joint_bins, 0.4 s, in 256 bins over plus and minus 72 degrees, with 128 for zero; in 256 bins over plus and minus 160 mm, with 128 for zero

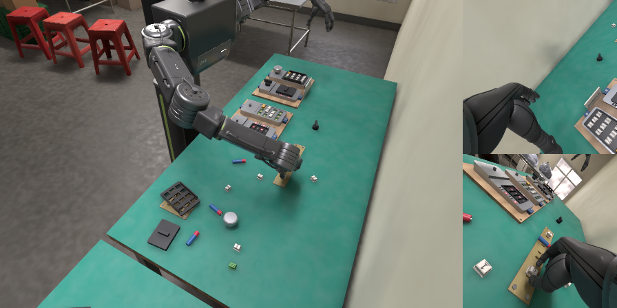R joints 83 33 -109 60 137 -62 -91, 567 -163 28, 0 0 -100, -17 99 0, 10, tips 12 23 104, 13 55 105, 6 36 62, -8 34 55, -18 32 50. L joints -62 63 90 126 89 -81 10, 328 465 264, 0 0 -100, -100 0 0, 81, tips 13 10 103, 18 -89 104, 3 -90 105, -11 -90 102, -24 -88 86. Torso joints 695. Base. Camera 811 -768 763, -43 55 -72, 79 62 0

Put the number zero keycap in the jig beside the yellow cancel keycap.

127 128 128 127 128 128 128 32 128 128 128 128 128 128 128 128 128 128 128 128 128 128 128 128 128 128 128 128 128 128 255 128 128 128 128 128 128 128 128 128 128 128 128 128 128 128 128 128 128 128
